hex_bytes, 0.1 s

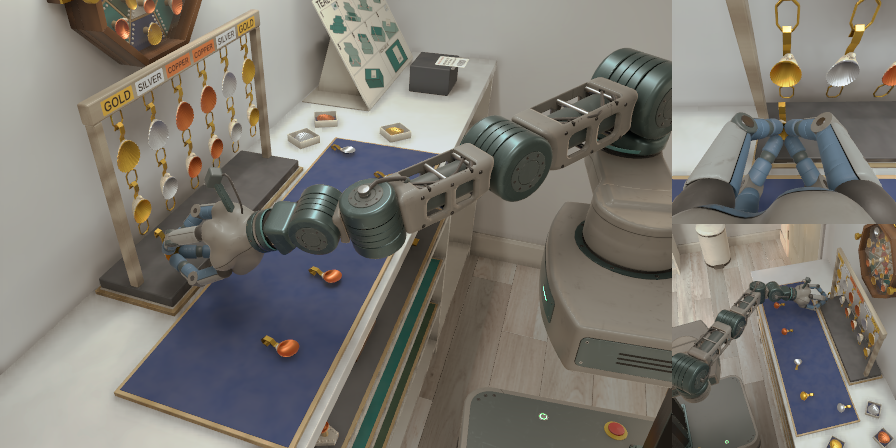R -253 545 727, -85 42 33, 53 65 54, 11, tips 0 -15 157, 15 0 156, 0 15 156, -15 0 157. Base. Camera 631, -1 57 82, 100 2 0

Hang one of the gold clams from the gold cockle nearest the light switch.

81081083882381B803FFF800800800800800800800800800800800800800800800
